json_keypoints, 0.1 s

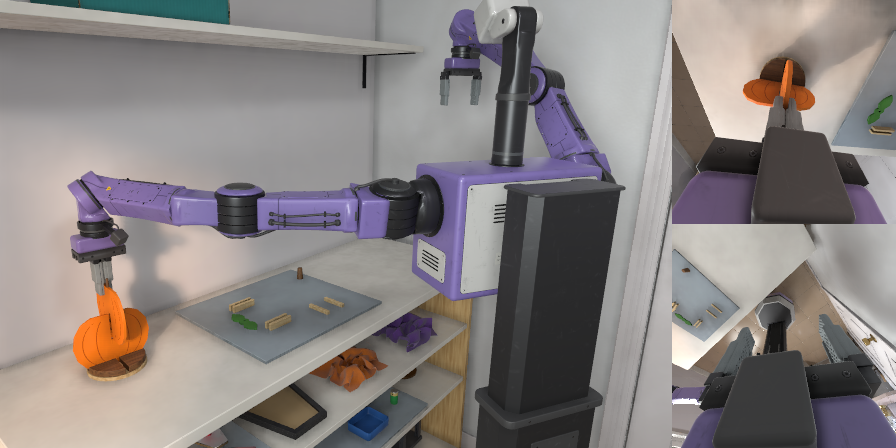R 536 -203 555, 0 0 -100, 0 -100 0, 94. L 329 801 178, 0 1 -100, 40 -92 -1, 6. Base. Camera -780 663 599, 91 -32 -27, -34 -94 0
{"right": {"points": [536.2, -202.9, 675.1, 536.5, -145.7, 555.2, 536.5, -259.7, 555.0]}, "left": {"points": [328.9, 800.2, 297.7, 334.5, 789.7, 177.6, 324.4, 813.1, 177.8]}, "base": [0.0, 0.0, 0.000]}

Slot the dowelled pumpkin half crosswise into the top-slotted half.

{"right": {"points": [534.0, -209.4, 673.1, 534.4, -151.7, 553.4, 534.3, -265.7, 552.8]}, "left": {"points": [329.3, 801.0, 268.8, 333.3, 793.0, 148.7, 325.3, 811.4, 148.9]}, "base": [-0.1, 0.0, 0.000]}
